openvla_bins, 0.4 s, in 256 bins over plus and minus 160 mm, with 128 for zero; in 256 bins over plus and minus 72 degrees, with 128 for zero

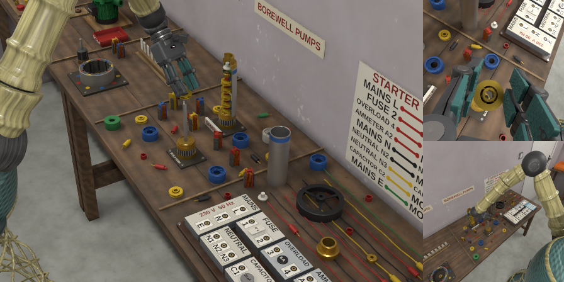R -74 -158 1876, 44 89 11, -71 42 -56, 38. Base. Camera 1248, -1 -80 -59

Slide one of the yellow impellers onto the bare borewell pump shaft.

127 133 132 128 128 128 0 128 128 128
